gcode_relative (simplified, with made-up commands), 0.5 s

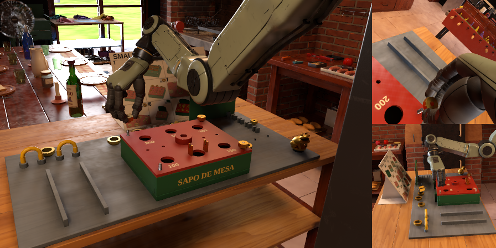R 631 205 157, 0 0 -100, -42 91 -1, 19, tips 20 35 149, 31 73 150, 8 73 150, -13 52 68. Base. Camera -285 308 522, 88 -27 -39, -28 -96 3

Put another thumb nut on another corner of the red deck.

G91 G1 X-0.2 Y3.6 Z-19.6 A-0.3 B0.1 C0.8 S4.2
